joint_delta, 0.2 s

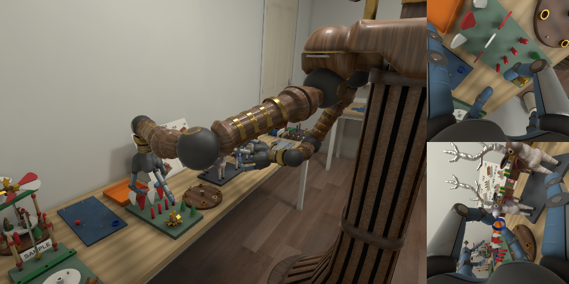R joints 33 28 -122 123 -58 -103 -74, 488 86 201, 98 -2 -19, -16 50 -85, 25, tips 0 -22 162, 127 0 172, 0 23 163, -132 0 169. L joints 72 76 -95 94 76 -86 108, 648 520 146, -1 0 -100, -8 -100 0, 39, tips 0 30 163, 143 0 160, 0 -29 163, -146 0 157. Torso joints 386. Base. Camera -140 1082 711, 58 -73 -35, -79 -62 -2

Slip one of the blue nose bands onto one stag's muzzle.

R498510510492506521507485t500501499i501500499m500496498r496500497 L500500500501500500500501t500501500i504500496m500500500r500500500 B500500500
